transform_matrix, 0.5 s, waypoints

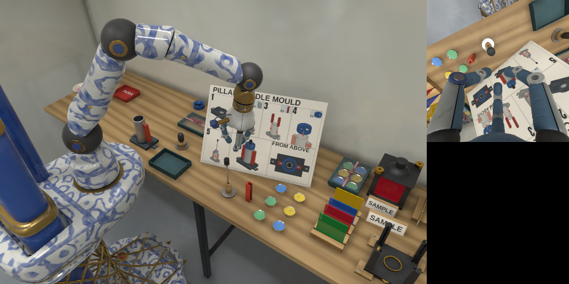R 369 -332 213, 0 17 -98, 80 59 11, 27, tips 0 -22 146, 19 10 146, -19 11 147. Base. Camera -268 -789 885, 58 50 -65, 62 -79 -5
matrix: -0.603 0.798 0.001 0.369 0.785 0.594 0.175 -0.332 0.139 0.106 -0.985 0.213; gripper: 0.027; thumb: 0.000 -0.022 0.146; index: 0.019 0.010 0.146; middle: -0.019 0.011 0.147
base: 0.000 0.000 0.000

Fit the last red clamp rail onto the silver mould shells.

matrix: -0.485 0.874 0.003 0.349 0.860 0.477 0.182 -0.398 0.158 0.090 -0.983 0.156; thumb: 0.000 -0.021 0.146
